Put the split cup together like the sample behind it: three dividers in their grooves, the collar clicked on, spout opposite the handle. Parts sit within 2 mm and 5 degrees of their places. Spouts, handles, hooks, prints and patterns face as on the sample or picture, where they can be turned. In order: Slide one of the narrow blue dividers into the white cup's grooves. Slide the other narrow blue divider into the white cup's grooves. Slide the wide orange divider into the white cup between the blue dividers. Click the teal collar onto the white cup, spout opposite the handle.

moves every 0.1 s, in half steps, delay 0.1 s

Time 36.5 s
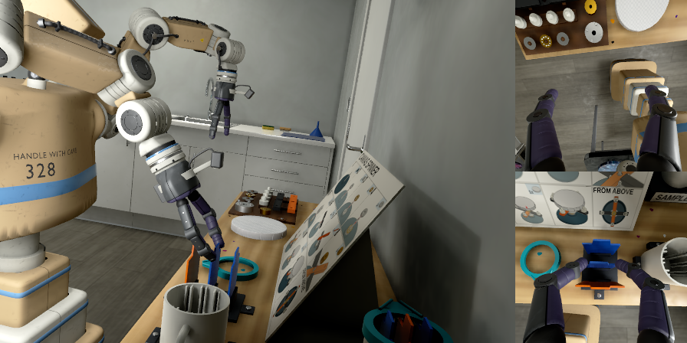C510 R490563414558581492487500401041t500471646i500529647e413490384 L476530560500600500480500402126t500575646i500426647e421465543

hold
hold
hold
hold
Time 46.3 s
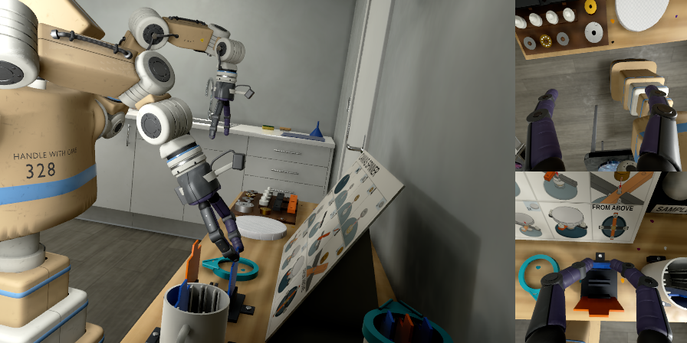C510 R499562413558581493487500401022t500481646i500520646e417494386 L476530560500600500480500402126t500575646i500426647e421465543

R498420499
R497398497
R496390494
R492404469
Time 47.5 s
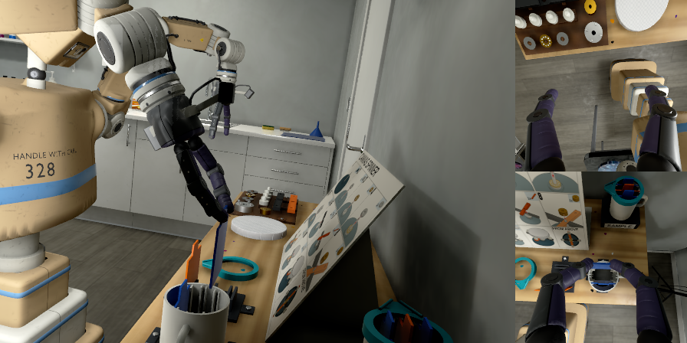C510 R494537379558581494488501401022t500481646i500520646e400487374 L476530560500600500480500402126t500575646i500426647e421465543

R497518497
R497506501
hold
hold
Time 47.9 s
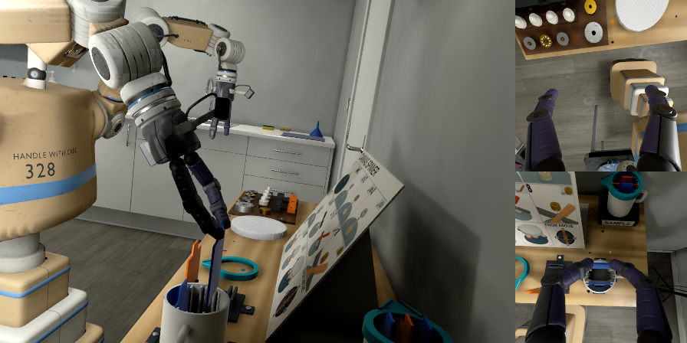C510 R493541377558581493488500401022t500481646i500520646e400489371 L476530560500600500480500402126t500575646i500426647e421465543

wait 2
R497502503498502499500
R496506505499502497500
R497510503
R497510501
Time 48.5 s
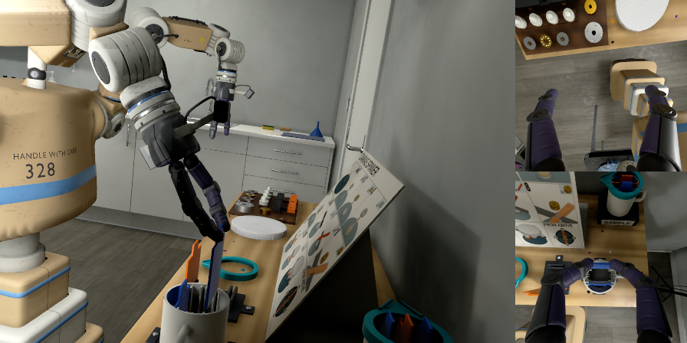C510 R493542378558581492487500401022t500481646i500520646e400489371 L476530560500600500480500402126t500575646i500426647e421465543

R497510501
R497510501
R497506501
hold
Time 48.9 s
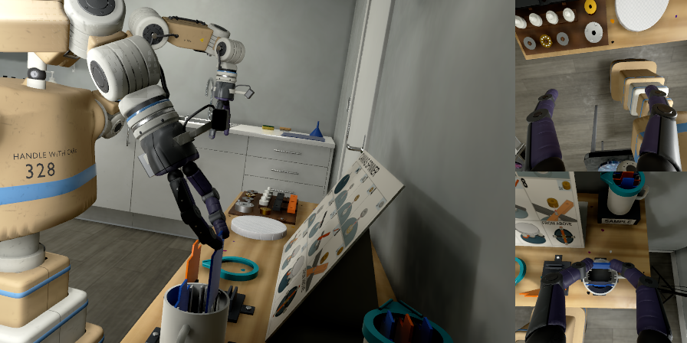C510 R493545378559581492487500401022t500481646i500520646e400491370 L476530560500600500480500402126t500575646i500426647e421465543

hold
R497516501
R497532501
R497552501e507518492
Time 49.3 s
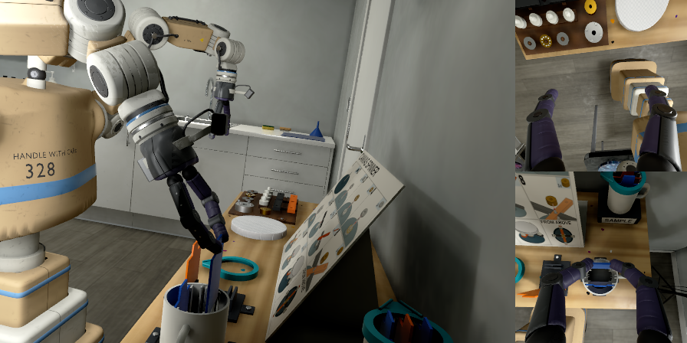C510 R493547378559581492487500401022t500481646i500520646e400491369 L476530560500600500480500402126t500575646i500426647e421465543

R497564501
R498566499
R498558499
R498546499 L497498501
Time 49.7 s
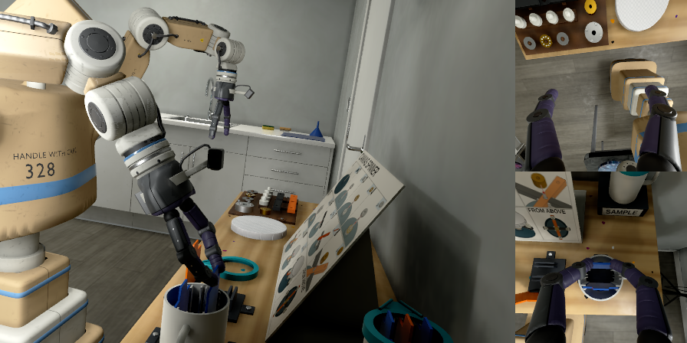C510 R493558378559581492487500401022t500481646i500520646e400495367 L476530560500600500480500402126t500575646i500426647e421465543

R497532501
R496520501
R497508501
R497500501
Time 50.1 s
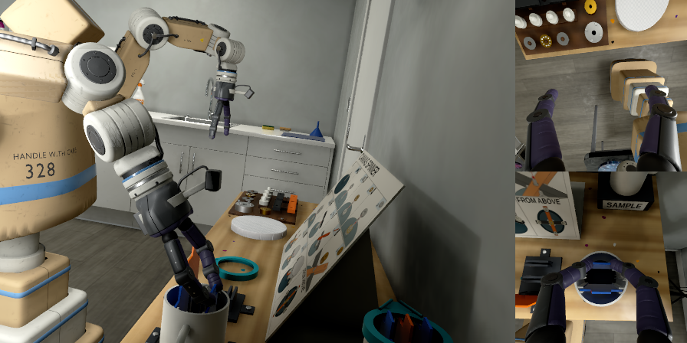C510 R493563378559580492487500401022t500481646i500520646e401499365 L476530560500600500480500402126t500575646i500426647e421465543

R498496499
hold
hold
hold
R497496501t500505498i500491497
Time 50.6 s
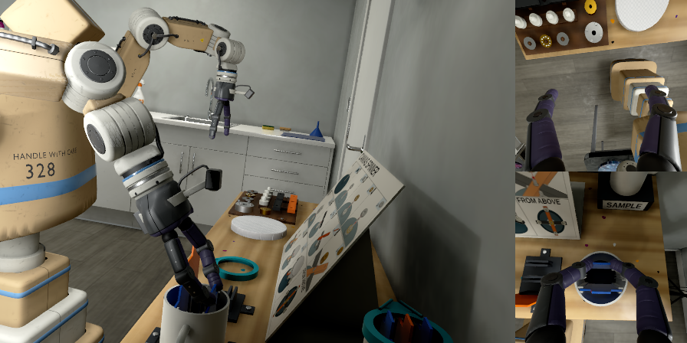C510 R493563378559581492488500401022t500481646i500520646e401499365 L476530560500600500480500402126t500575646i500426647e421465543

Rt500499500i500499500
R497494501t500498500i500502500
R497490501t500496500i500504500
R497476501t500493500i500507500
R497460508
R486458540
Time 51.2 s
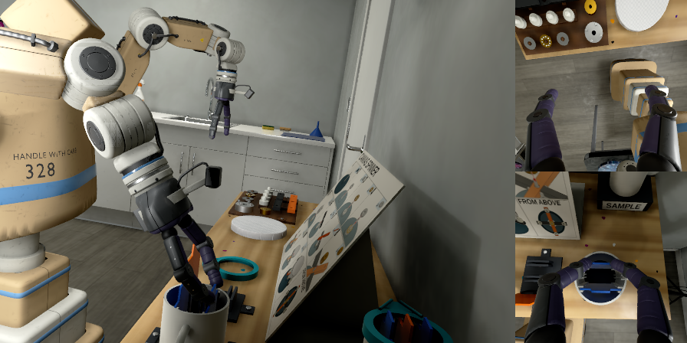C510 R493562378559581492487500401031t500476646i500523647e401498365 L476530560500600500480500402126t500575646i500426647e421465543

R476466574
R466482601
R463494610499500502500
R462502612
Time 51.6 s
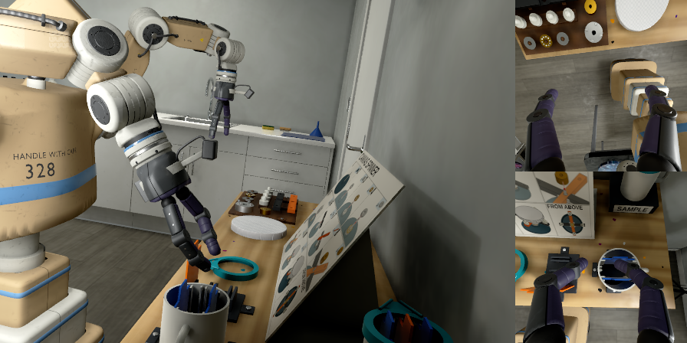C510 R489555390559580492487500401039t500472646i500528647e401493369 L476530560500600500480500402126t500575646i500426647e421465543

R465502611501498503500e527470554
R470500589
R478498562
R487500531
